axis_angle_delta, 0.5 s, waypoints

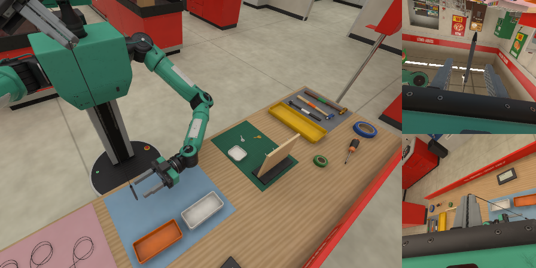R 634 -83 643, 75 40 -53, 8 -85 -53, 1. L 649 -55 148, 8 -100 0, 100 8 0, 53. Camera 1012 -112 779, -52 44 -73, 60 80 5

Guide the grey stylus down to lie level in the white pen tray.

right position: 0.0 0.0 0.0; gripper: 0.3
left position: 0.3 -2.8 -0.1; rotation: -0.39 0.43 0.81 0.3; gripper: 4.4
